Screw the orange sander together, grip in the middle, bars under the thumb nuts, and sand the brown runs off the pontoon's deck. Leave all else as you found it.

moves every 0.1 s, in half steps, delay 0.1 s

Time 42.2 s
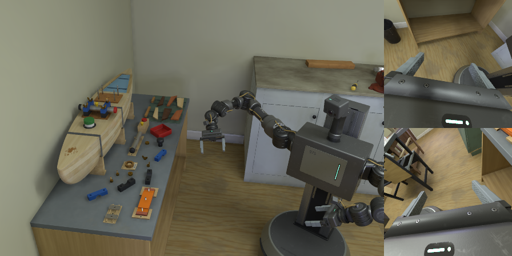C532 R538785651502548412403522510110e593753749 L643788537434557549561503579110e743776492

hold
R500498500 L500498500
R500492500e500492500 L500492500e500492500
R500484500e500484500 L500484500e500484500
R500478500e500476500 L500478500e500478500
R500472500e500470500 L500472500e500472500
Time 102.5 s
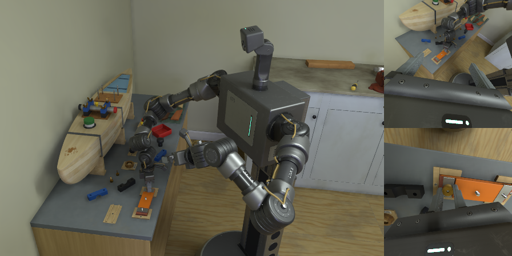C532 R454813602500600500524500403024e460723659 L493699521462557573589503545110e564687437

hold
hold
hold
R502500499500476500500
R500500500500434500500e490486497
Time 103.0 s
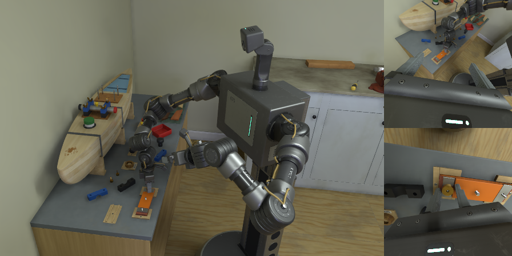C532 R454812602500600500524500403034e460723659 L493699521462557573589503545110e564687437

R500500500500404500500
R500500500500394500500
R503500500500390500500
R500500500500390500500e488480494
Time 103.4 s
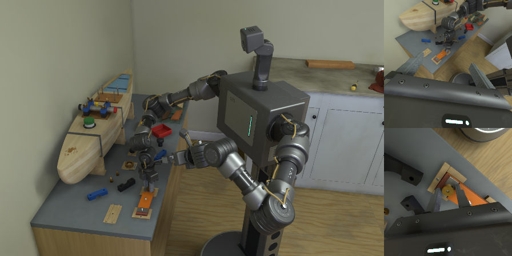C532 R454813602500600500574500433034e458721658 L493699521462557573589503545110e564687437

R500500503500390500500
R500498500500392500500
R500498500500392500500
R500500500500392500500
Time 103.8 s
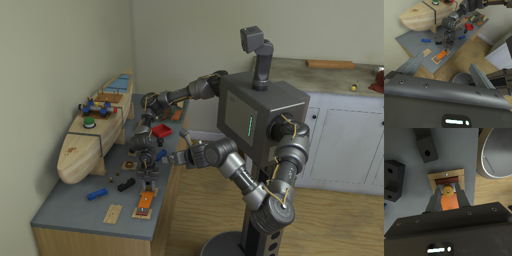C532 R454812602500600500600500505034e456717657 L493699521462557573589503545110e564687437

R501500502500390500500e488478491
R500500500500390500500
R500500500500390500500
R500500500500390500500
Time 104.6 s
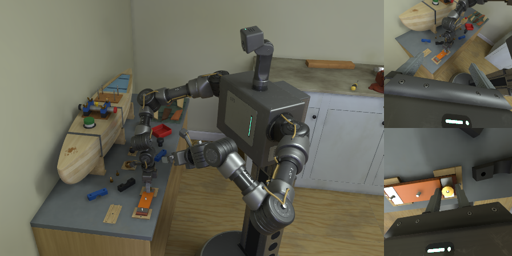C532 R454812602500600500496500600034e452709653 L493699521462557573589503545110e564687437

R500500500500390500500
R500498500500392500500
R500498500499392498500e491476484
R500500500499392498500
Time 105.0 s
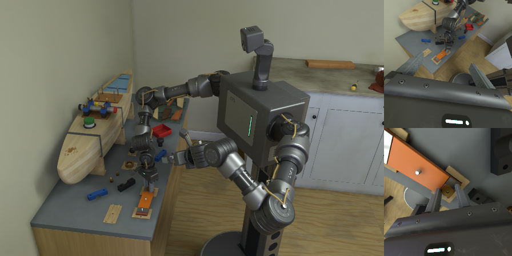C532 R454812602500600501426499567034e451705650 L493699521462557573589503545110e564687437

R500500500500390500500
R502500499500390500500
R500498500500414500500
R500500500500458500500
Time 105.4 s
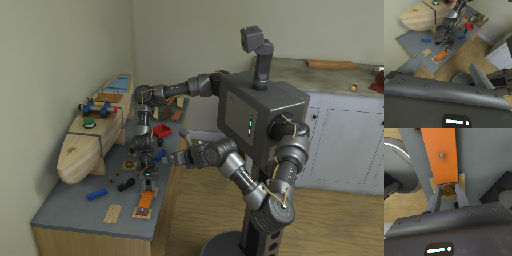C532 R454813602500600500400500494034e449701647 L493699521462557573589503545110e564687437

R500500500500488500500
hold
R500500500500500500480
R500500500
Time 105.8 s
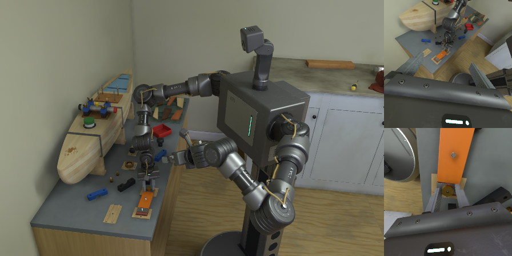C532 R454812602500600500403500475034e449700646 L493699521462557573589503545110e564687437

hold
hold
R500500500500526500500
R500500500500570500500
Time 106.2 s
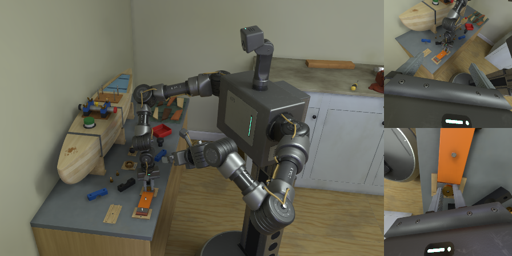C532 R454813602500600500403500475024e449700646 L493699521462557573589503545110e564687437

R500500500500602500500e505514516
R500500500500614500500
R500500500500616500500
R501500502500616500500
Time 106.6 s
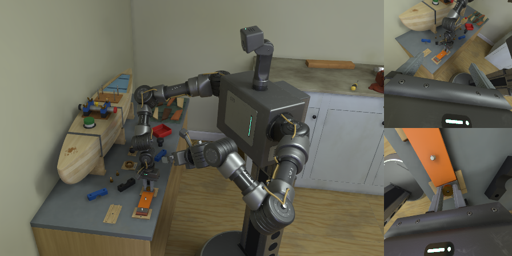C532 R454813602500600500407500537024e450703649 L493699521462557573589503545110e564687437

R501500502500614500500
R501500502500616500500e508518514
R500500500500614500500
R500498500500614500500
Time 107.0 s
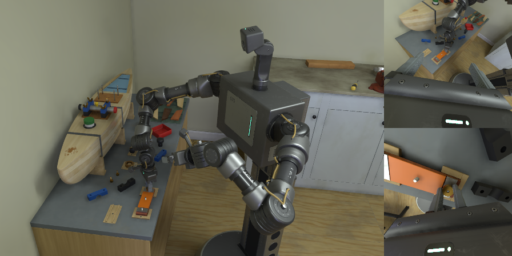C532 R454813602500600500465500594024e452708653 L493699521462557573589503545110e564687437

R502498499500616500500
R502500499500614500500
R500500500500614500500e508516507
R500500500500616500500
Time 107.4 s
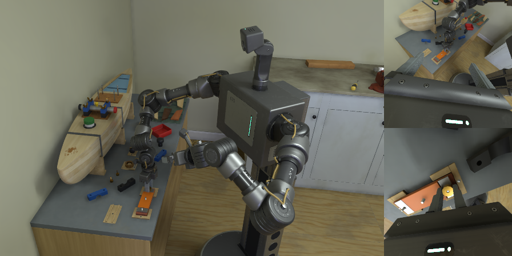C532 R454813602500600500545500589024e454712655 L493699521462557573589503545110e564687437

R500498500502616499500
R500498500502614499500
R500500500500616500500
R502500499500616500500e509516506
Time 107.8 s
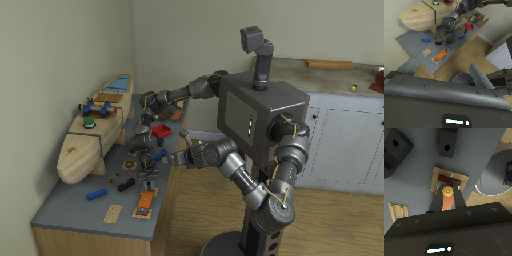C532 R454812602500600500596500528024e456716657 L493699521462557573589503545110e564687437

R500500500500616500500
R499500498500616500500
R499500498500614500500
R499500498500606500500
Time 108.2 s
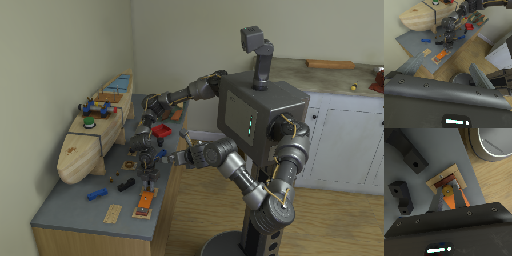C532 R455813602500600500586500449024e458720658 L493699521462557573589503545110e564687437

R500500500500584500500e504508502
R501500502500554500500
R501500502500528500500
R500500500500512500500
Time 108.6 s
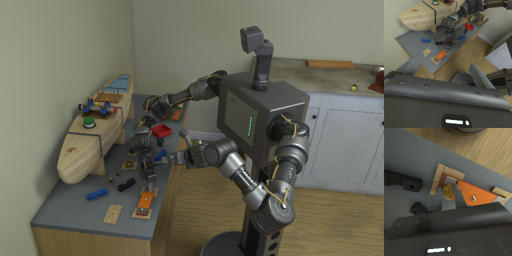C532 R454813602500600500544500410025e459722658 L493699521462557573589503545110e564688437

R500500500
hold
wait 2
R500500500500500500521
hold
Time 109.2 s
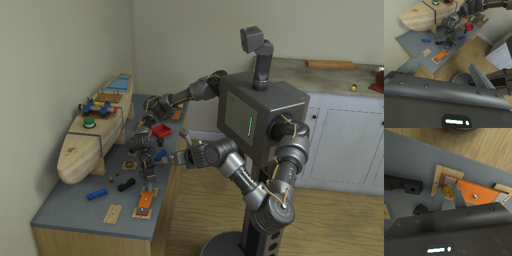C532 R454813602500600500539500408025e459722658 L493699521462557573589503545110e564687437

hold
hold
hold
hold
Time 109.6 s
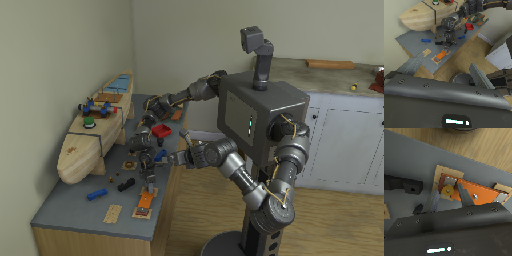C532 R454813602500600500539500408046e459722658 L493699521462557573589503545110e564687437

R502488499
R500470500e486472501
R498446504500498500500e474444505
R497422510500494500500e466418508
R496418532500478500500e469404525
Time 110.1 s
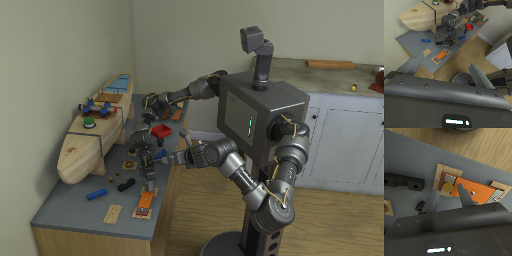C532 R454807602500600500540500408046e456717659 L493699521462557573589503545110e564687437

R493430568502456499500e484408559
R490454602500434497500e509434593
R487480621500420497500e529458610
R484496631500414500500e542468611
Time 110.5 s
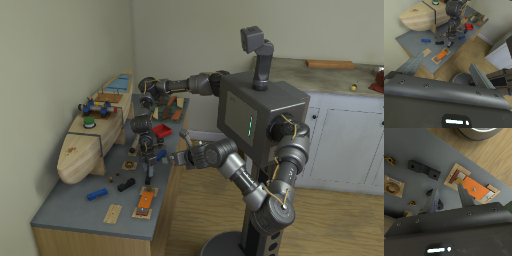C532 R453792615500600500564500423046e453699670 L493699521462557573589503545110e564687437

R483502632500412500500e552472611
R483502632500412500500e560476605
R485502632500410500500
R484500633500410500500
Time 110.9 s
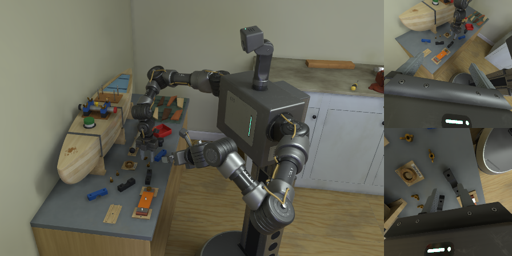C532 R449792642500600500597500475046e464693693 L493699521462557573589503545110e564687437

R484500633500410500500
R484500633501410502500
R483502629501410502500
R483502632500410500500
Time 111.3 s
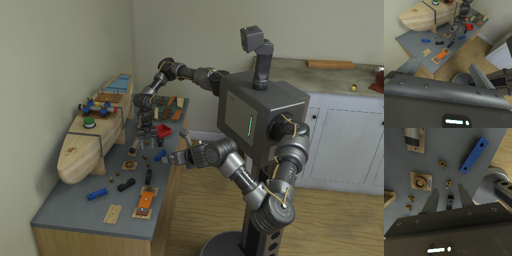C532 R446792670500600500592500538046e476688709 L493699521462557573589503545110e564687437

R484500631500410500500
R484500633500410500500
R483502629498412501500
R487516614501422502500
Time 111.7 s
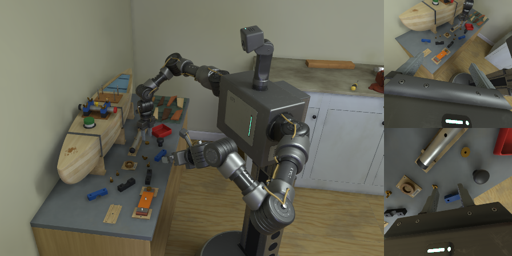C532 R442793697501600500551500586046e485684717 L493699521462557573589503545110e564687437

R490540584501440502500
R491552549501462502500
R497546522
R499532506500496500500
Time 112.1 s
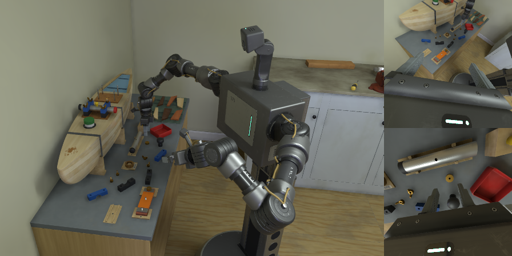C532 R440799716500600500510500600046e485687716 L493699521462557573589503545110e564687437

R502516499
R500506497
hold
hold
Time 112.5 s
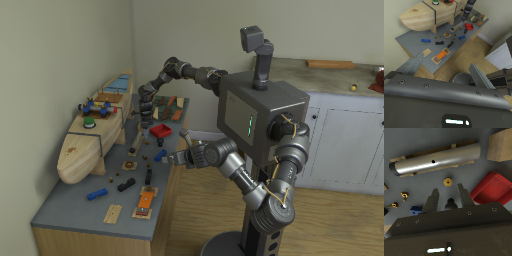C532 R440804717500600500508500600046e483689714 L493699521462557573589503545110e564687437

R500500500
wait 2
R503512500500490500500
R503524500500482500500
R503536500500478500500
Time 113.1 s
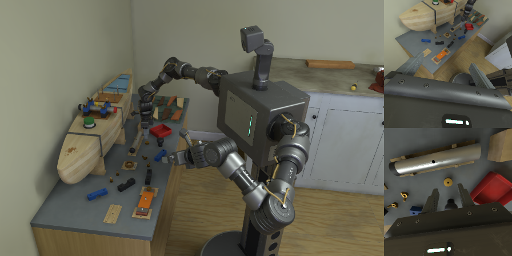C532 R440805717500600500506500600046e483690714 L493699521462557573589503545110e564687437

R502542499500480500500e480520480
R503540500501486502500
R499532498501492502500
R503528500
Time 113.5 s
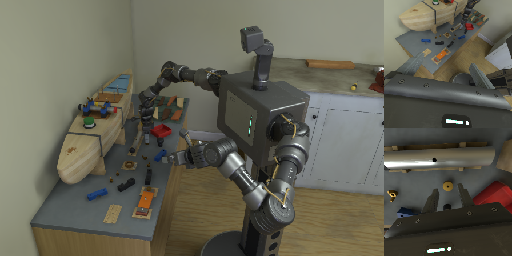C532 R440813717500600500492500600046e479694710 L493699521462557573589503545110e564687437

R500524500
R500514500
hold
hold
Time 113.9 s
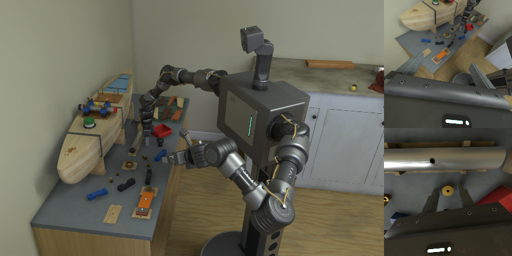C532 R440818717500600500491500600046e478698708 L493699521462557573589503545110e564687437

R500498500500500500468
hold
R500500500
hold
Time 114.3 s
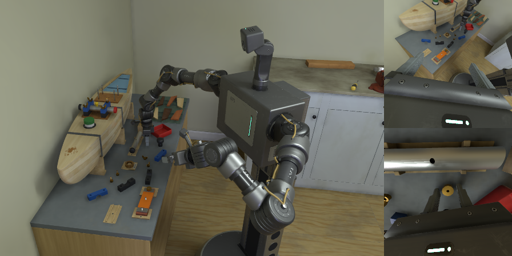C532 R440818717500600500491500600033e478698708 L493699521462557573589503545110e564687437

hold
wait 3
R500480500
R500458500
R500430500
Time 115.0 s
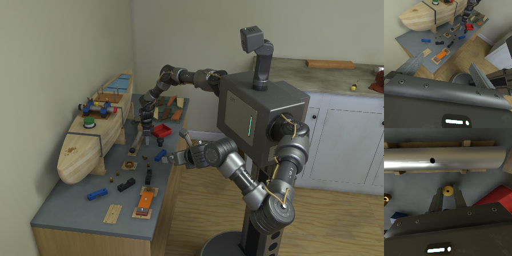C532 R440817717500600500491500600025e478697709 L493699521462557573589503545110e564687437

R502412493500496500500
R504406475500488500500
R503416450499476498500
R503442416499458498500
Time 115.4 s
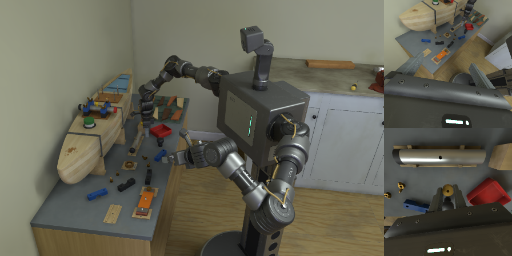C532 R441800715499600500487499599025e485686716 L493699521462557573589503545110e564687437

R505468385499444498500
R506488369500436500500
R506498366500434500500
R506500366499434498500
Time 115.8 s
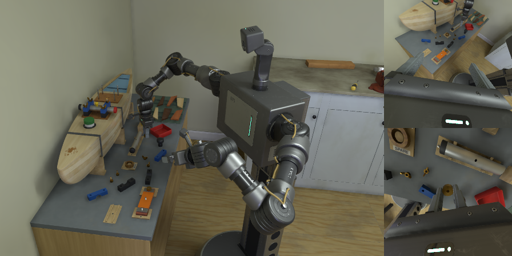C532 R442792693500600500452500588025e484684716 L493699521462557573589503545110e564687437

R507500368499434498500e442512448
R508500365500434500500e438512439
R507500368500436500500e435514429
R509500367500436500500e434514420
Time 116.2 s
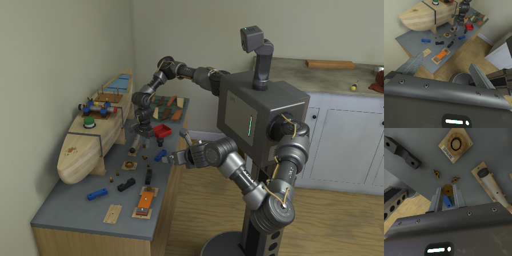C532 R443792666500600500417500556025e473687706 L493699521462557573589503545110e564687437

R507500368499436498500
R507500368500436500500
R507500368500436500500
R507500368500434500500
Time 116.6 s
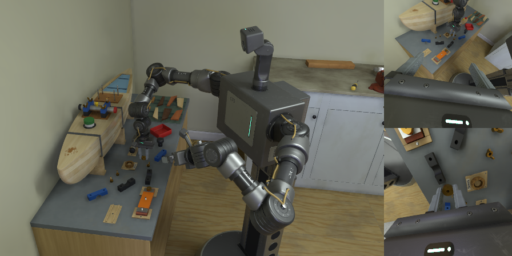C532 R445792638500600500401500512025e459690687 L493699521462557573589503545110e564687437

R506498366499434498500
R506498366500436500500e461502372
R508498365498436501500
R507500368498434501500
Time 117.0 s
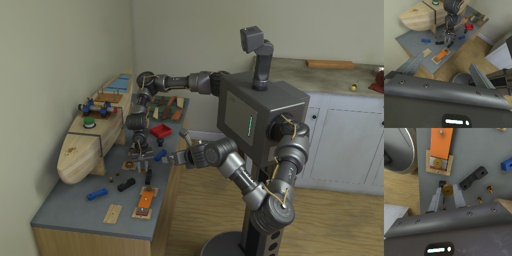C532 R446792610500600500406500465025e450692662 L493699521462557573589503545110e564687437

R508500370500434500500
R508500372500438500500
R507506381500442500500
R504524408498454501500
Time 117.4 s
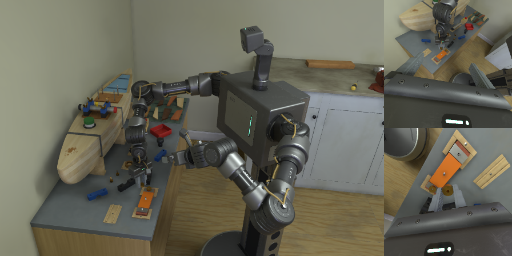C532 R448792582500600500433500426025e447693635 L493699521462557573589503545110e564687437

R503540436498468501500
R502542469498484501500
R502534489
R500522500500498500500
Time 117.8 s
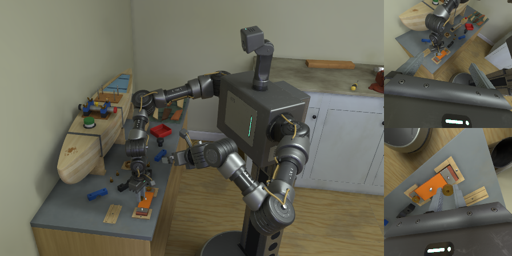C532 R449798568500600500453500412025e450697619 L493699521462557573589503545110e564687437

R500512500
hold
hold
hold
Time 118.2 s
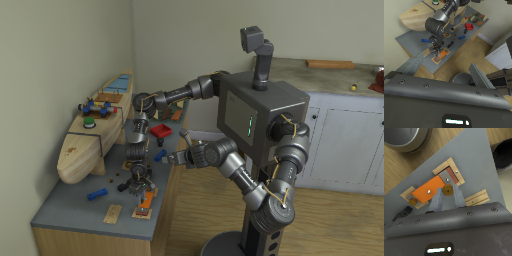C532 R449802567500600500454500411025e451699618 L493699521462557573589503545110e564687437

R500500503
hold
hold
hold
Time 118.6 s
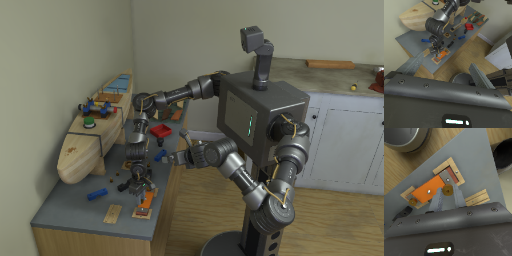C532 R448802568500600500454500411025e451699618 L493699521462557573589503545110e564687437

R503512498
R505524496
R506526498
R504522499
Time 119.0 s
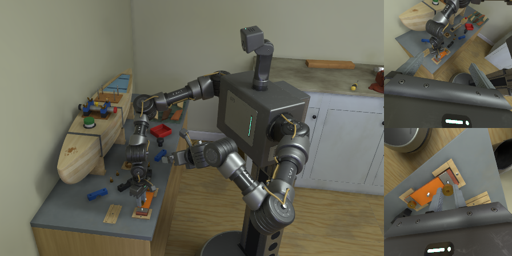C532 R449805567500600500454500411025e452701617 L493699521462557573589503545110e564687437

R502518499
R502514499
R500510500
R500508500
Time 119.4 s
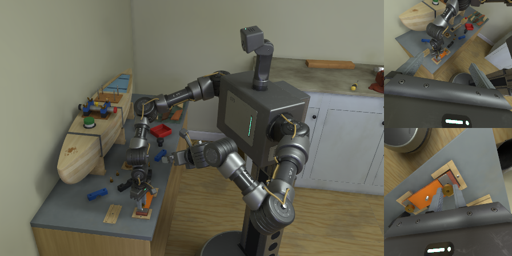C532 R450809567500600500454500411025e453703616 L493699521462557573589503545110e564687437

R500508500
R500510500
R500512500
R500512500
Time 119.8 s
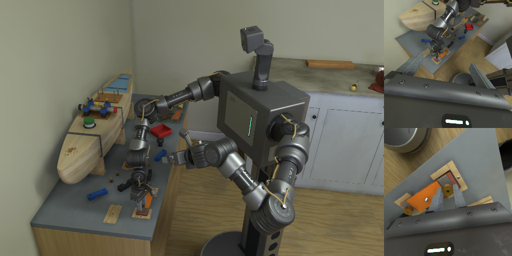C532 R449811567500600500454500411025e453705616 L493699521462557573589503545110e564687437

R501508502
hold
hold
R501504502500544500500
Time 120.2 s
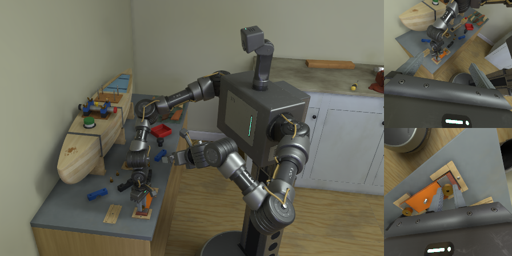C532 R449811567500600500454500411024e454705615 L494699521462557573589503545110e564687437

R501504502500588500500
R501504502499610498500
R501504502500610500500
R501504502500610500500
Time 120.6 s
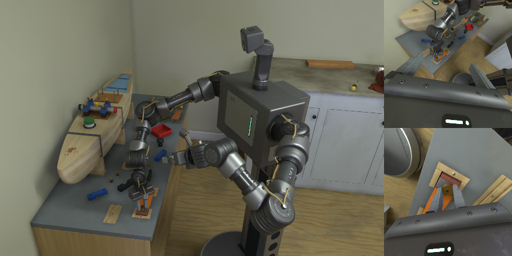C532 R450811567500600500412500452024e454709618 L493699521462557573589503545110e564687437

R501504502500610500500
R501504502500610500500
R501504502500610500500
R501504502500610500500
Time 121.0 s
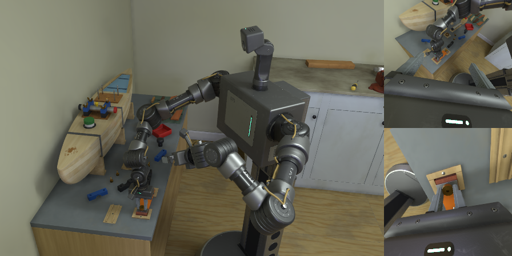C532 R450812567500600500404500527024e456715620 L493699521462557573589503545110e564687437

R501504502500610500500
R501504502500612500500
R501504502500610500500
R501504502500610500500e504508499
